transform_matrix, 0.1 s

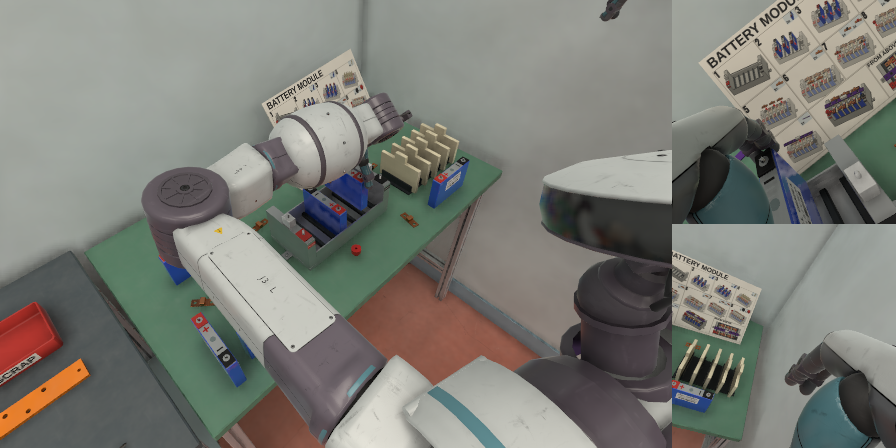R 478 -545 545, 0 0 -100, 100 0 0, 119, tips 21 -13 152, 30 130 154, 6 130 155. L 788 -76 165, 0 1 -100, -97 -26 -1, 119, tips 21 25 145, 30 -139 148, 6 -138 150. Base. Camera 101 331 850, 58 -32 -75, -50 -87 -2
right matrix: -0.001 1.000 0.000 0.478 1.000 0.001 -0.001 -0.545 -0.001 0.000 -1.000 0.545; gripper: 0.119; thumb: 0.021 -0.013 0.152; index: 0.030 0.130 0.154; middle: 0.006 0.130 0.155
left matrix: 0.255 -0.967 0.003 0.788 -0.967 -0.255 0.014 -0.076 -0.013 -0.006 -1.000 0.165; gripper: 0.119; thumb: 0.021 0.025 0.145; index: 0.030 -0.139 0.148; middle: 0.006 -0.138 0.150
base: 0.000 0.000 0.000

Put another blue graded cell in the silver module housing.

right matrix: 0.000 1.000 0.002 0.476 1.000 0.000 -0.001 -0.545 -0.001 0.002 -1.000 0.546
left matrix: 0.253 -0.968 0.007 0.787 -0.967 -0.253 0.014 -0.074 -0.012 -0.011 -1.000 0.162; thumb: 0.019 0.004 0.151; index: 0.029 -0.121 0.153; middle: 0.006 -0.126 0.152
